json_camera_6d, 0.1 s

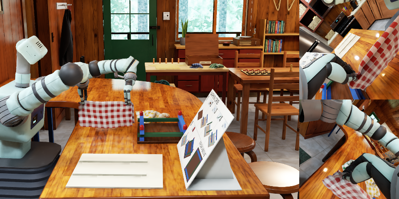R -329 14 1892, 1 96 26, 3 -26 96, 0, tips 11 31 104, 18 39 104, 4 39 105. L -110 17 1886, 0 97 23, 1 -23 97, 0, tips 12 -29 105, 18 -41 105, 3 -40 106. Base. Camera 1626, 0 -97 -24
{"right": {"position": [-0.329, 0.014, 1.892], "rotation": [-1.000, 0.003, 0.030, 0.028, -0.264, 0.964], "gripper": 0.000, "thumb": [0.011, 0.031, 0.104], "index": [0.018, 0.039, 0.104], "middle": [0.004, 0.039, 0.105]}, "left": {"position": [-0.110, 0.017, 1.886], "rotation": [-1.000, 0.001, 0.012, 0.011, -0.234, 0.972], "gripper": 0.000, "thumb": [0.012, -0.029, 0.105], "index": [0.018, -0.041, 0.105], "middle": [0.003, -0.040, 0.106]}, "base": [0.000, 0.000, 0.000]}

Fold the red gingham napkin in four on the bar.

{"right": {"position": [-0.329, 0.027, 1.888], "rotation": [-1.000, 0.003, 0.029, 0.028, -0.259, 0.965], "gripper": 0.000, "thumb": [0.016, 0.060, 0.090], "index": [0.015, 0.020, 0.094], "middle": [0.005, 0.032, 0.100]}, "left": {"position": [-0.109, 0.031, 1.882], "rotation": [-1.000, 0.000, 0.012, 0.012, -0.235, 0.972], "gripper": 0.000, "thumb": [0.016, -0.061, 0.090], "index": [0.015, -0.022, 0.095], "middle": [0.004, -0.029, 0.100]}, "base": [0.000, 0.000, 0.000]}
